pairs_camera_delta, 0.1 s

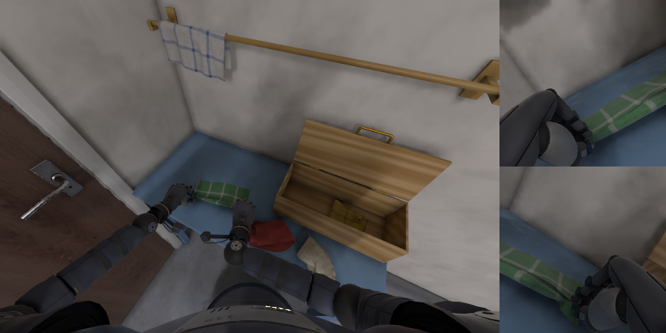R -38 161 751, -4 8 100, 22 -97 9, 0, tips 14 36 125, 22 49 125, 4 51 125, -12 47 122, -27 49 110. L -231 119 785, 31 16 94, -25 97 -8, 0, tips 15 -33 124, 18 -47 124, 4 -44 124, -13 -47 122, -28 -49 109. Base. Head 0 52. Camera 720, 0 -61 -79

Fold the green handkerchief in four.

R: position x=-1 y=-12 z=-6 rotation rx=-2.8 ry=-0.4 rz=+0.3 thumb thumb_x=+3 thumb_y=+22 thumb_z=-9 index index_x=-2 index_y=-12 index_z=-5 middle middle_x=+0 middle_y=-6 middle_z=-3 ring ring_x=+0 ring_y=+0 ring_z=+0 little little_x=+0 little_y=+0 little_z=+0 | L: position x=+0 y=-11 z=-6 rotation rx=-2.6 ry=-1.0 rz=+0.8 thumb thumb_x=+2 thumb_y=-17 thumb_z=-5 index index_x=+2 index_y=+11 index_z=-4 middle middle_x=+1 middle_y=+3 middle_z=-2 ring ring_x=+0 ring_y=+0 ring_z=+0 little little_x=+0 little_y=-1 little_z=+0 | base forward=+0 left=+0 turn_left=+0.0
